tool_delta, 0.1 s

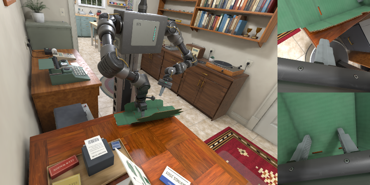R 98 653 784, 13 99 5, 35 0 -93, 60. L 257 589 976, -28 82 -49, -95 -17 24, 0. Base. Camera 668, 7 52 85, 99 -13 0

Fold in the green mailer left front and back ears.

R498500507500500500500 L490506502501501496500 B500500500
